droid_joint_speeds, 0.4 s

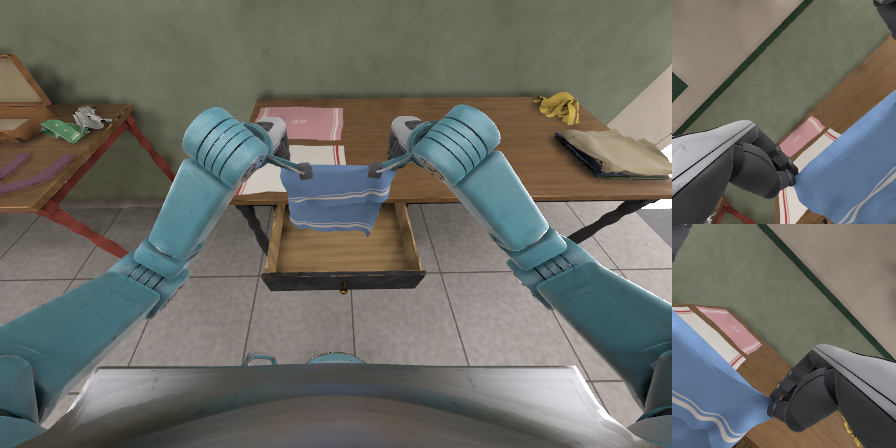R joints 49 24 -42 126 9 -101 48, 513 -123 1087, 33 0 -94, 94 0 33, 0, tips 15 31 124, 21 45 124, 4 43 124. L joints 45 17 -38 126 2 -103 42, 511 112 1086, 33 0 -94, -94 -1 -33, 0, tips 13 -42 123, 22 -47 124, 5 -43 123. Torso joints 355. Base. Head 0 55. Camera 125 1 1400, 57 0 -82, 0 -100 0

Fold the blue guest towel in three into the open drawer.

[-0.48, 0.29, -0.02, 0.14, -0.13, 0.38, 0.08, 1.00, 0.000, 0.000, 0.000, 0.000, 0.000, 0.000, 0.000, 0.000, 0.000, -0.37, 0.00, -0.28, 0.03, -0.37, 0.16, 0.21, 1.00, 0.000, 0.000, 0.000, 0.000, 0.000, 0.000, 0.000, 0.000, 0.000, 0.000, 0.000, 0.000, 0.000, 0.00, 0.00]
